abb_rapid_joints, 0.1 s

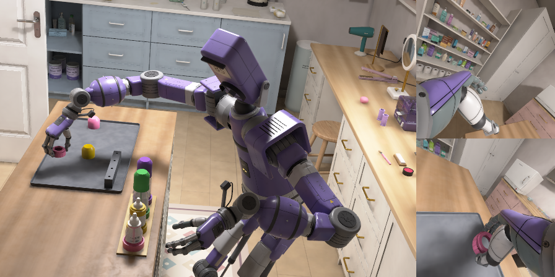R joints 103 69 -85 67 102 -47 -24, 583 -471 82, 1 0 -100, 97 26 1, 48, tips 15 15 124, 24 77 125, 6 78 125, -10 42 57. L joints -1 66 24 136 21 -48 129, 497 325 216, 75 -54 -39, -58 -81 1, 79, tips 15 0 124, 24 -93 126, 7 -94 125, -10 -41 66. Torso joints 439. Base. Camera 1104 1381 1155, -48 -75 -46, -86 50 10
T_ROB_R: MoveAbsJ [102.6,68.5,-84.6,66.5,102.1,-47.2,-23.6], vmax, fine, tool0;
T_ROB_R: g_MoveTo 47.9;
T_ROB_R: Set_thumb [15.0,15.0,124.1];
T_ROB_R: Set_index [23.6,77.5,125.3];
T_ROB_R: Set_middle [6.3,78.2,124.8];
T_ROB_R: Set_ring [-9.8,42.2,56.6];
T_ROB_L: MoveAbsJ [-0.9,66.0,23.8,136.0,21.0,-48.2,129.1], vmax, fine, tool0;
T_ROB_L: g_MoveTo 78.5;
T_ROB_L: Set_thumb [15.1,0.0,124.2];
T_ROB_L: Set_index [23.9,-93.3,125.5];
T_ROB_L: Set_middle [6.5,-93.8,125.1];
T_ROB_L: Set_ring [-9.8,-40.6,65.7];
Set_torso [438.9];
Set_base [0.0,0.0,0.0];

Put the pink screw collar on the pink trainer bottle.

T_ROB_R: MoveAbsJ [104.4,69.1,-83.8,72.8,103.5,-51.0,-26.8], vmax, fine, tool0;
T_ROB_R: g_MoveTo 33.1;
T_ROB_R: Set_thumb [15.3,28.9,122.2];
T_ROB_R: Set_index [22.7,69.9,124.3];
T_ROB_R: Set_middle [6.3,71.7,123.3];
T_ROB_L: MoveAbsJ [-2.1,62.8,17.5,136.5,17.1,-39.3,127.0], vmax, fine, tool0;
T_ROB_L: g_MoveTo 78.3;
T_ROB_L: Set_thumb [14.2,0.7,124.1];
T_ROB_L: Set_index [24.0,-93.6,125.6];
T_ROB_L: Set_middle [6.5,-93.6,125.1];
T_ROB_L: Set_ring [-9.8,-41.0,65.6];
Set_base [0.0,0.1,0.0];
